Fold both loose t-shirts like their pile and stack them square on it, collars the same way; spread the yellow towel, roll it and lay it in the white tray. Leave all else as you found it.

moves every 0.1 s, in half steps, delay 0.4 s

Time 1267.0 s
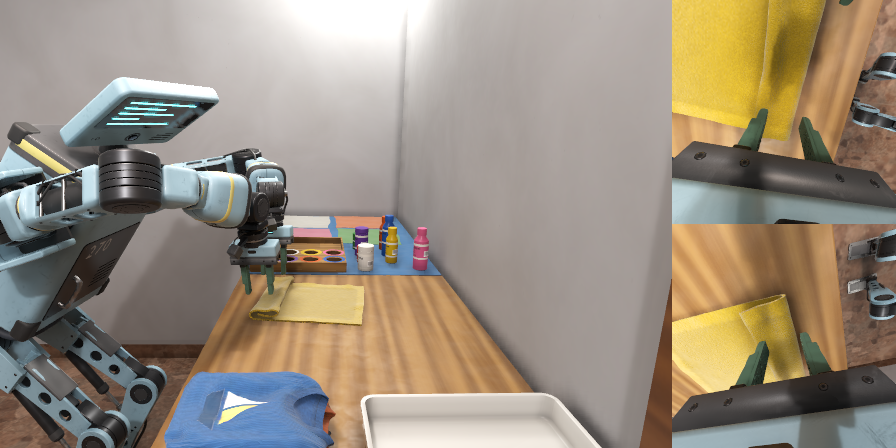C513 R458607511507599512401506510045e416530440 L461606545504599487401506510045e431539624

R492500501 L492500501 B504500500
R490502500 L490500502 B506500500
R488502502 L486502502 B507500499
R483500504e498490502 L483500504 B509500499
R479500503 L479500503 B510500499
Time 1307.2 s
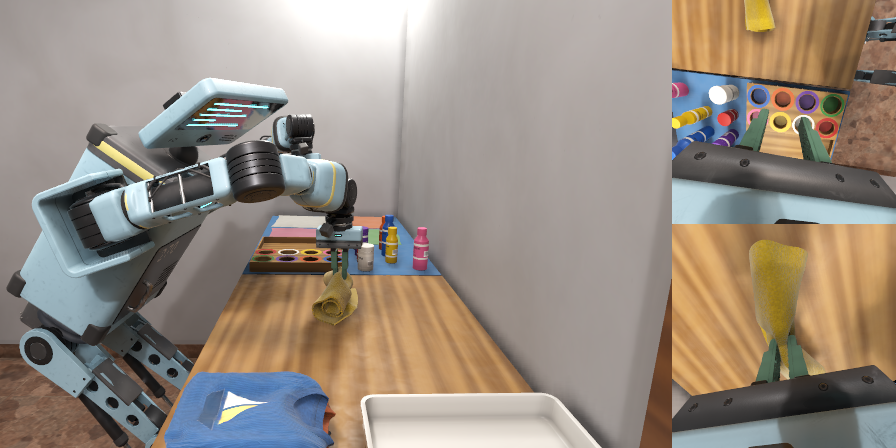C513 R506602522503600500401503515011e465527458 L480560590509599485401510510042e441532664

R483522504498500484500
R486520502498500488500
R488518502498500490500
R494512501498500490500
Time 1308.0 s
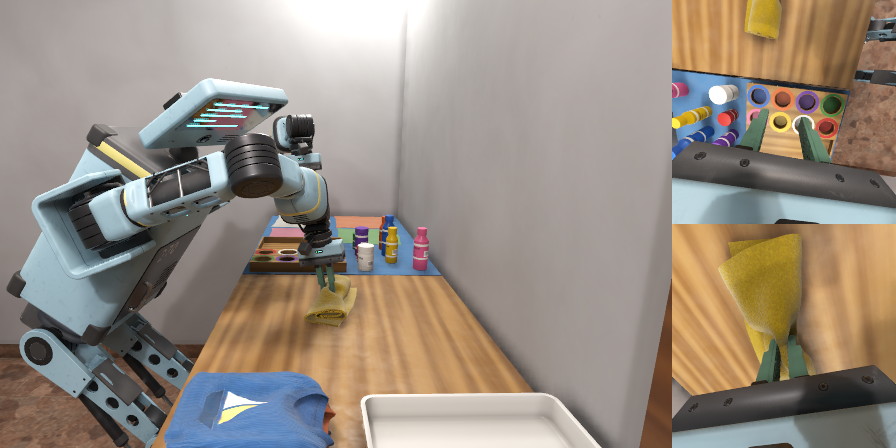C513 R499612523519598497403519514011e464524459 L480560590509599485401510510042e441532664

hold
hold
R500502500500500500506
R502500500
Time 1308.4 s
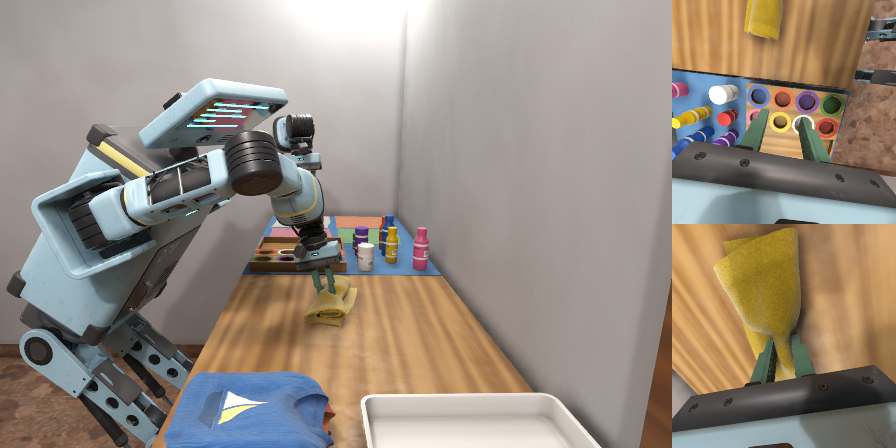C513 R498613523524597497404524514019e464523460 L480560590509599485401510510042e441532664

R506500499500500500508
R506500499
R506500499500500500509
R506498499
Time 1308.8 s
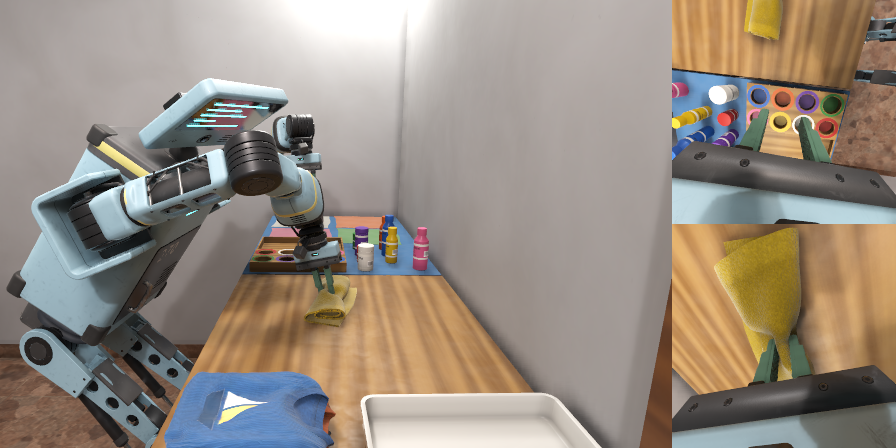C513 R498613523524597497404524514020e464523460 L480560590509599485401510510042e441532664

R506498499500500500508
R506498499
R506498499500500500508
hold
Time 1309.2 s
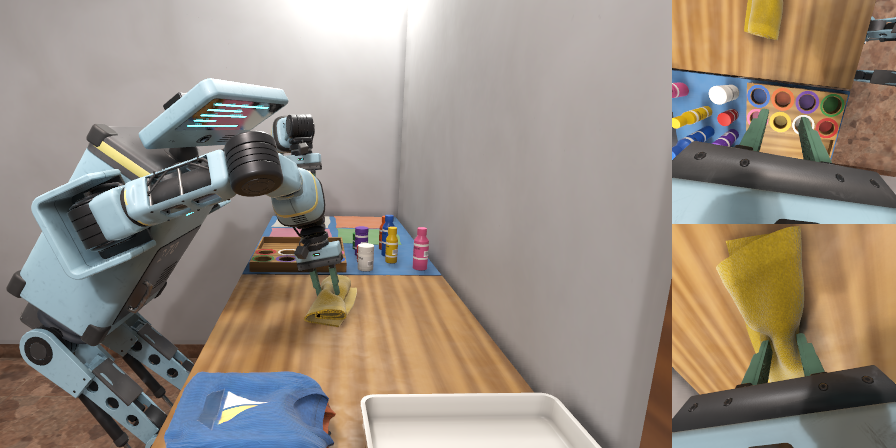C513 R500613523524597497404524514037e464523460 L480560590509599485401510510042e441532664

R504496501
R502482500500500502500
R500468500499500504500
R500462500501500504500
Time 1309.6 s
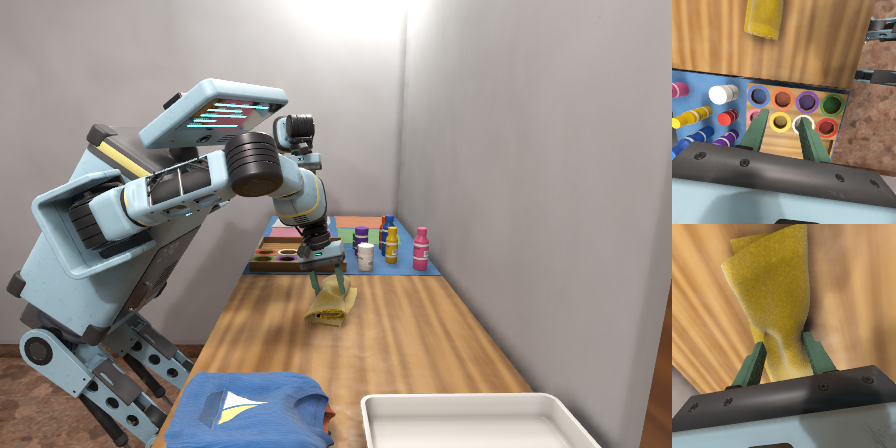C513 R501613523524597497404524514053e464524460 L480560590509599485401510510042e441532664

R499464496501500504500e491482491
R497472477506498503500e487482468
R494484459508498499500
R492490448510498500500
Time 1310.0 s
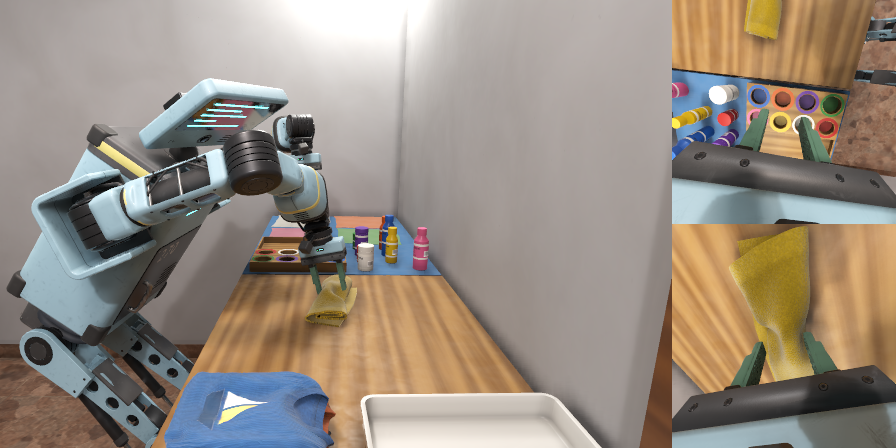C513 R501609523523597497404523514053e464522459 L480560590509599485401510510042e441532664

R492490446510498500500
R492490448510498498500
R493490450510498498500
R497494469e485512455
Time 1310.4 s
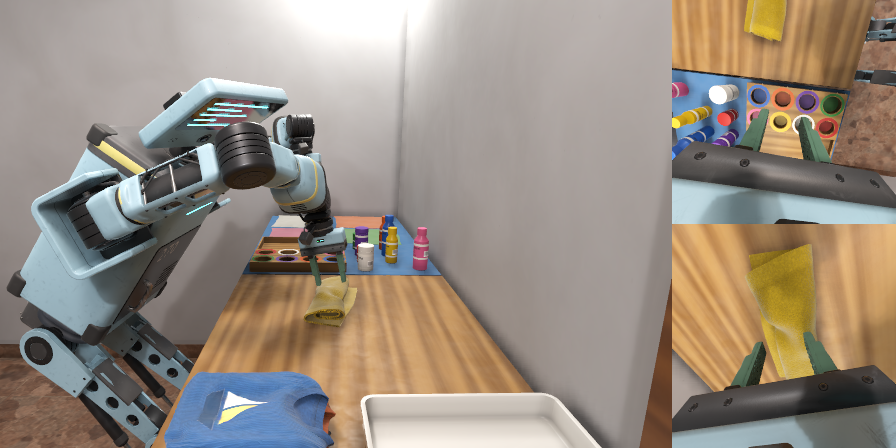C513 R501603518521598500403521514053e461519452 L480560591509598485401510510042e441532664

hold
hold
R500500502
L505502495
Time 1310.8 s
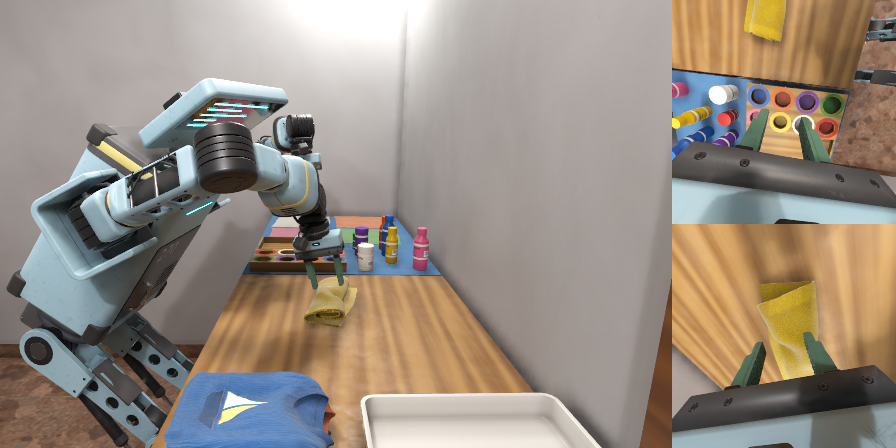C513 R499601507523597509403521514053e456519437 L480560590509598485401510510042e441532664

L523518471500502500500
L540536448
L548546435500502500500
L545546434500502498503
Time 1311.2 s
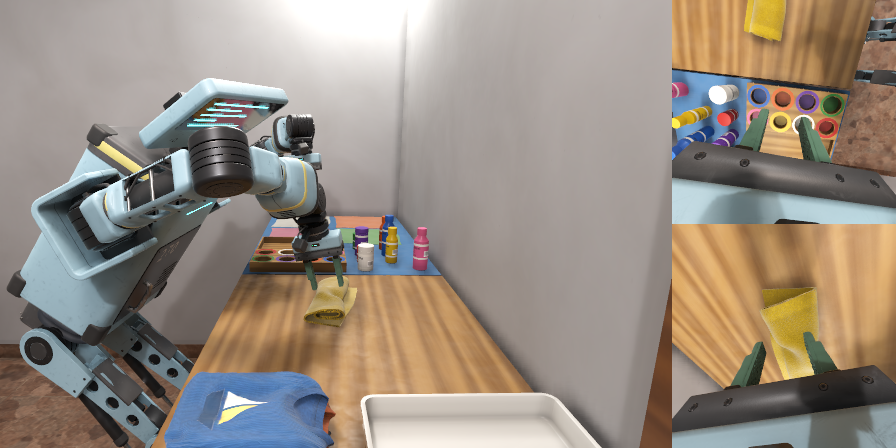C513 R499601506522597509403521514053e455521435 L480561591509598485401510510042e441532664

L540546437500504498500
L536546439
L531546440500502500500e544504452
L525544441500502500500e537504457
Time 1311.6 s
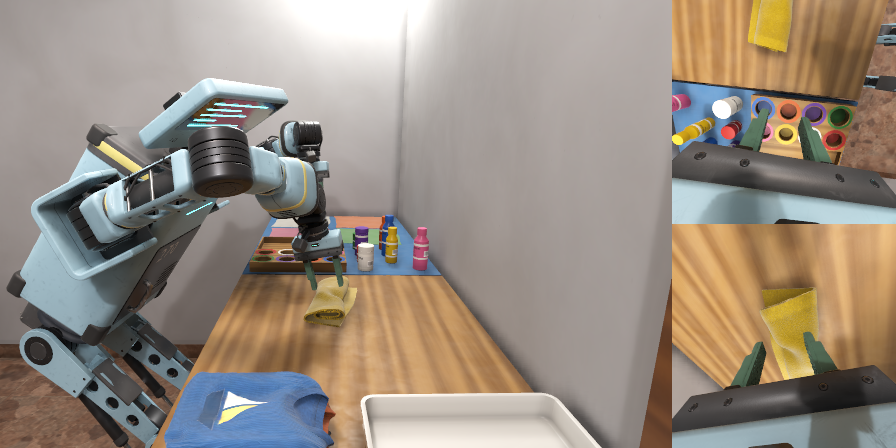C513 R499601506522597509403521514053e455520435 L487567581508599485401510511042e450531657

R500500500501500504500 L521544443e535508457
R498500500501500506500 L517546444500500498503e536512453
R498500500501500506500 L516546446e533516455
R498500500501500506497 L514546446e532516450
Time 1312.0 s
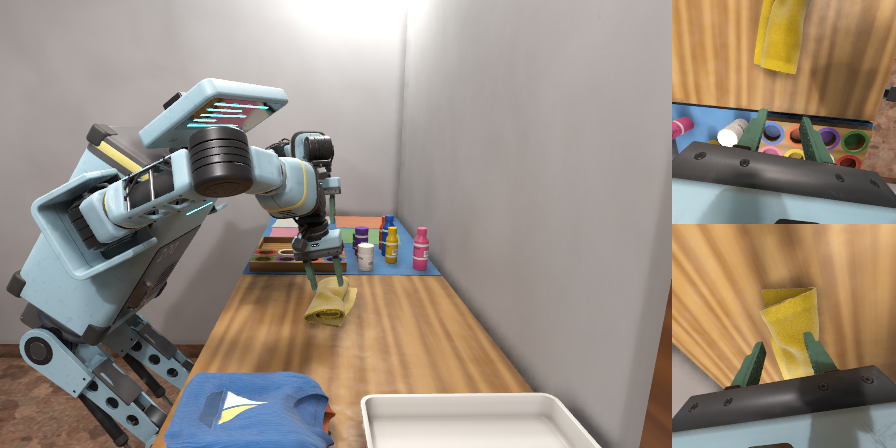C513 R499601506522597509403521514053e455520435 L495577567508599485401510513045e461533647

R498502500501500508500 L512546447500500500500e527514454
R496502499501500508500 L510546449
R496502499501498506500 L508544451
R496500499501500506500 L505542456502500500500
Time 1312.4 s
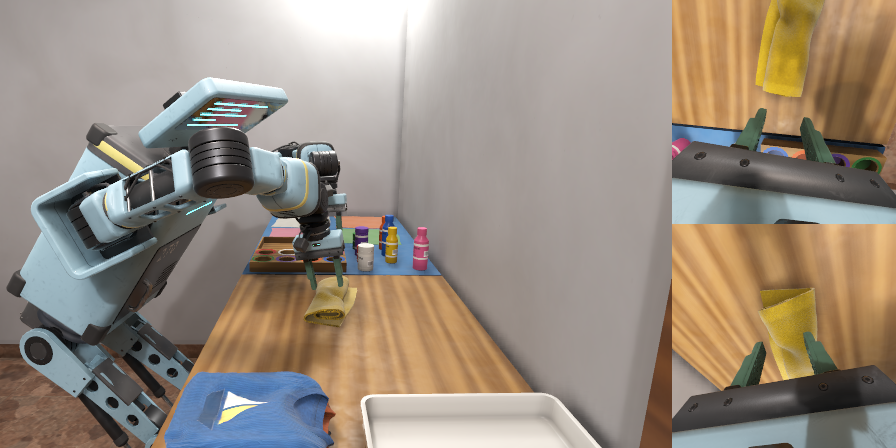C513 R499601506519598510403518514053e456521435 L499587555509599486402511514048e469535636

L502526472
hold
hold
R500500502
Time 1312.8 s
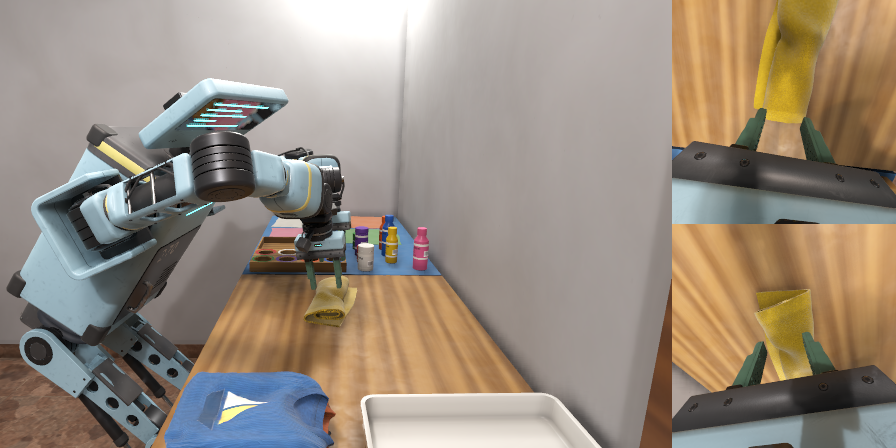C513 R498601506514599511402512514050e456523435 L501597544508599486401510514048e475539626

hold
hold
R500514500500500498500 L500512500499500496500
R498526500499500494500 L498524500499500494500
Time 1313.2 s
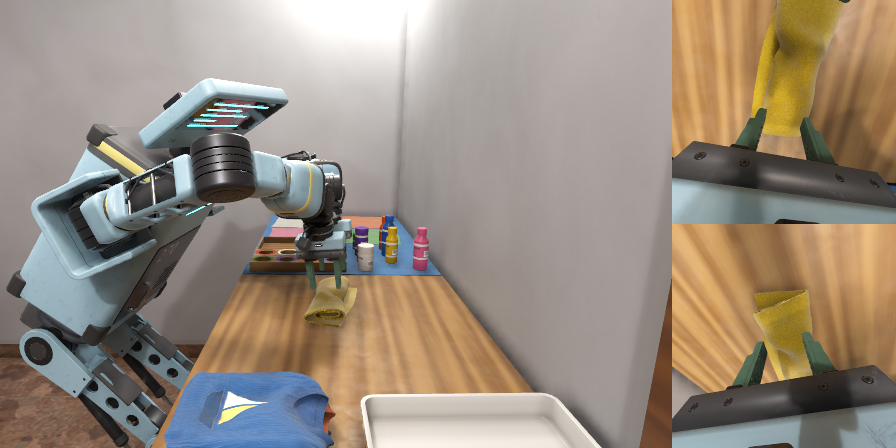C513 R498601506512599511402510515050e456523435 L501600540508599487401510514048e476540622

R498530500499500492500 L496530499499500494500
R500530500499500492500 L498530502499500494500
R498530500499500494500 L498532502499500494500e499506504
R498530500499500494500 L498530500499500492500
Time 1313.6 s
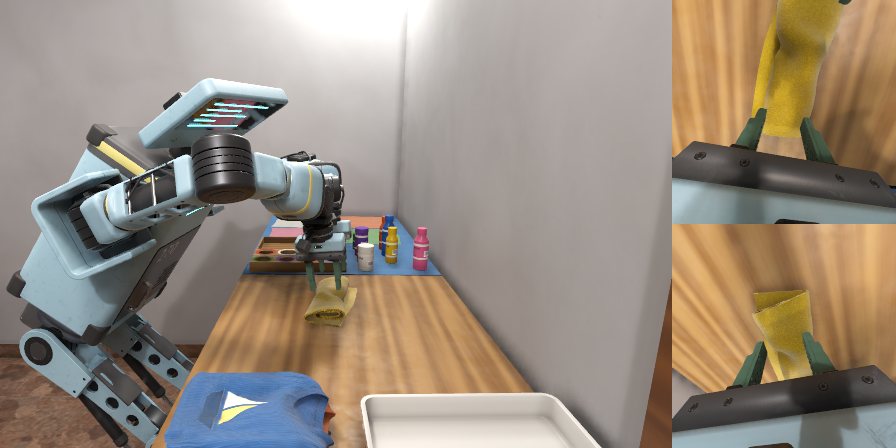C513 R498603506513599511402512515050e457523435 L501602540510599486402512514048e476541623

R500528500499500494500 L498528500499500492500
R498528500499500494492 L496528499499500494495
R498518500 L498518502
R498506500500500498490 L498506502500500498490
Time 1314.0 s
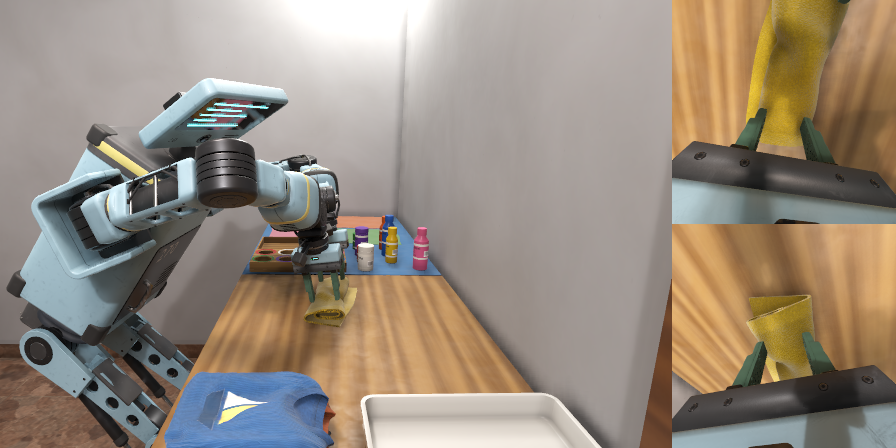C513 R497609506518598510402517514050e458525435 L501609540515598486402517514048e476543623

R498502500500500500490 L498502502500500500500
R498502500500500500490 L498502500500500500490
L498502500500500500490
R498502502500500500490 L498500500500500500494
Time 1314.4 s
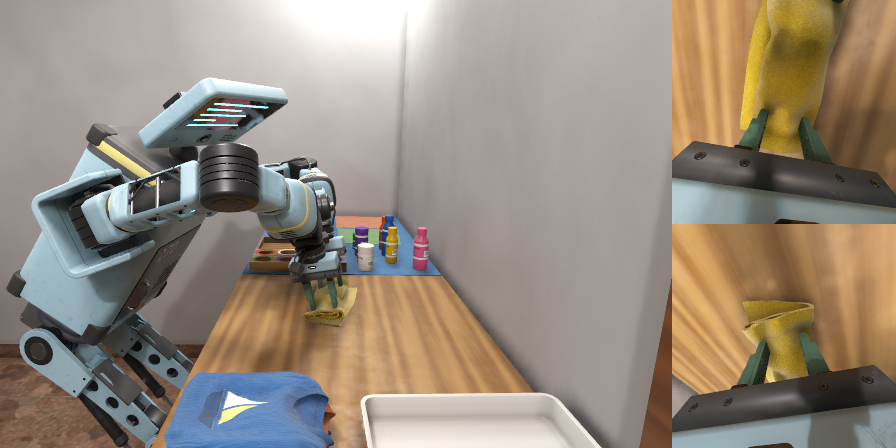C513 R497614506522597509403520514038e459527436 L500613540519597485403521514037e476545624

R498500502500500500490
R498500500500500500493 L498500502500500500492
R498502500
R496502499500500500490 L498502500500500500493
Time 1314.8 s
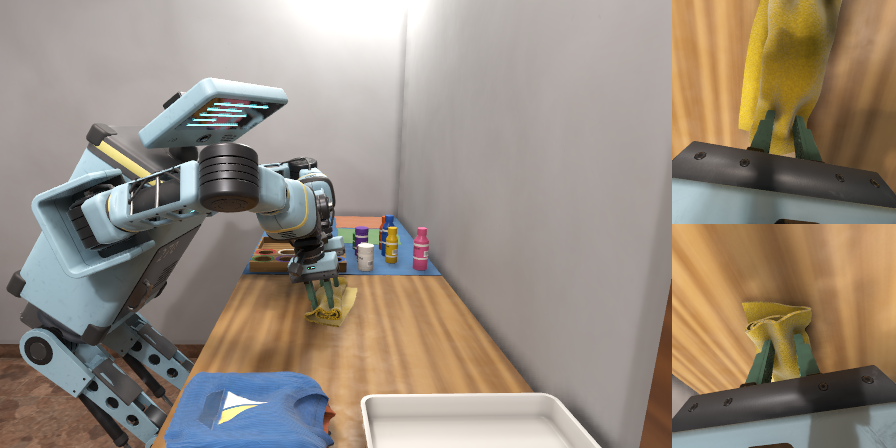C513 R496614506522597510403521514022e458527436 L500613541519597485403521514021e476545624

L498502500
R498500502500500500490 L496502499500500500495
R498500502500500500491 L496502501500500500495
R498502500500500500493 L498502502500500502495
